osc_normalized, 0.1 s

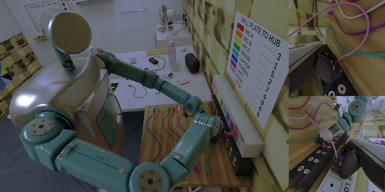R 614 -28 169, 64 -8 -77, -2 99 -12, 0, tips 19 39 104, 19 53 106, 7 44 63. L 616 70 25, 64 9 -77, 1 99 13, 0, tips 18 -38 104, 20 -53 106, 7 -44 63. Base. Camera 396 -504 778, -16 78 -60, 99 8 -15

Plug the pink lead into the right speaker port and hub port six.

[0.004, 0.006, 0.000, 0.000, 0.000, 0.000, 1.00, 0.000, 0.000, 0.000, 0.000, 0.000, 0.000, 0.000, 0.000, 0.000, 0.006, -0.010, -0.002, 0.000, 0.000, 0.000, 1.00, -0.006, 0.004, 0.003, 0.000, 0.000, 0.000, 0.000, 0.000, 0.000, 0.000, 0.000, 0.000]
